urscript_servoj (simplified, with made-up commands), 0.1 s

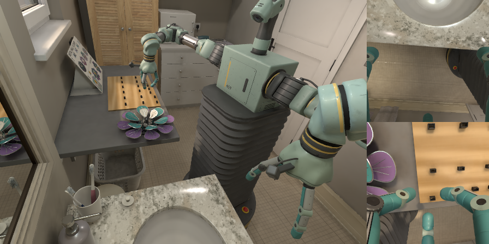R joints 116 77 -113 124 -127 110 -36, 381 -407 150, 6 -11 -99, -70 -72 4, 41, tips 0 -28 147, 24 14 147, -25 15 147. L joints 115 79 -88 104 -141 152 -101, 377 483 271, -1 -1 -100, 40 -91 0, 142, tips 0 82 147, 71 -41 147, -71 -41 147. Torso joints 347. Base. Camera 738 589 645, -44 -69 -58, -87 48 9
right: servoj([2.0244, 1.3481, -1.9750, 2.1630, -2.2096, 1.9235, -0.6289])
right: rq_move(182)
right: set_thumb([0.000, -0.028, 0.147])
right: set_index([0.024, 0.014, 0.147])
right: set_middle([-0.025, 0.015, 0.147])
left: servoj([1.9991, 1.3702, -1.5275, 1.8216, -2.4640, 2.6456, -1.7582])
left: rq_move(0)
left: set_thumb([0.000, 0.082, 0.147])
left: set_index([0.071, -0.041, 0.147])
left: set_middle([-0.071, -0.041, 0.147])
set_torso([0.347])
set_base([0.000, 0.000, 0.0000])

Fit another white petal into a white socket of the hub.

right: servoj([2.0253, 1.3558, -1.9728, 2.1603, -2.2038, 1.9190, -0.6353])
right: set_index([0.025, 0.015, 0.147])
right: set_middle([-0.025, 0.015, 0.146])
left: servoj([2.0018, 1.3695, -1.5264, 1.8275, -2.4654, 2.6485, -1.7551])
set_base([-0.027, -0.039, 0.0000])
